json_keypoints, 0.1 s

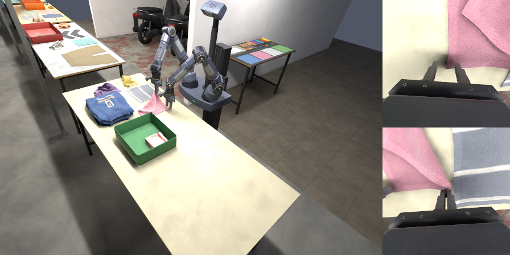R 410 -183 79, 0 0 -100, 0 -100 0, 4. L 423 16 43, 0 -7 -100, -9 -99 7, 44. Base. Camera 1271 1194 1045, -53 -55 -64, -76 64 8
{"right": {"points": [409.8, -182.6, 199.2, 409.8, -170.7, 79.2, 409.8, -194.8, 79.2]}, "left": {"points": [423.5, 24.2, 163.1, 420.1, -15.5, 45.5, 426.0, 48.0, 41.2]}, "base": [0.0, 0.0, 0.000]}

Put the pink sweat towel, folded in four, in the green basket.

{"right": {"points": [409.8, -182.6, 199.3, 409.9, -171.7, 79.2, 409.8, -193.6, 79.3]}, "left": {"points": [423.3, 24.2, 154.5, 420.0, -15.7, 36.9, 425.9, 47.9, 32.6]}}
